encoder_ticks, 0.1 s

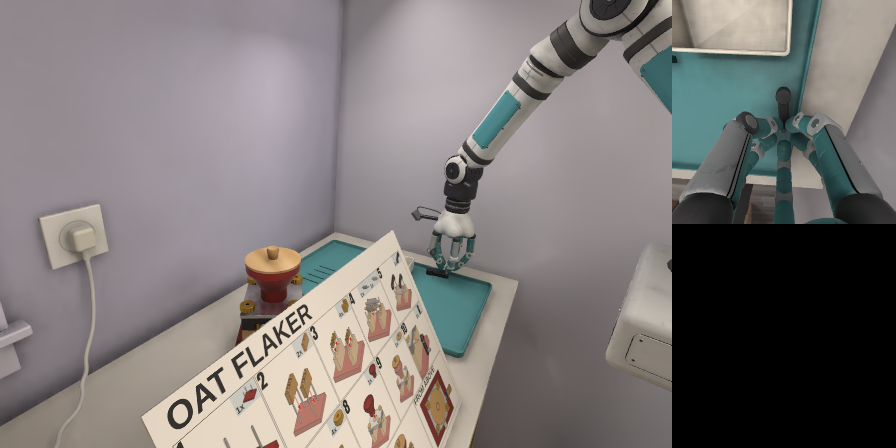R joints 16 35 111 0 33 109, 534 -135 825, 0 0 -100, -58 -81 0, 18, tips 0 -17 147, 16 -5 147, 10 14 147, -10 14 147, -16 -5 146. Torso joints 661. Base. Camera 166 722 1259, 62 -70 -36, -73 -68 4
2231,2451,3312,2052,2428,3293,18,0,-17,147,16,-5,147,10,14,147,-10,14,147,-16,-5,146,661,0,0,2048

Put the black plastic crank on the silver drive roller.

2231,2465,3312,2052,2414,3293,9,0,-13,147,11,-4,147,7,9,147,-7,10,147,-12,-4,147,661,0,0,2048
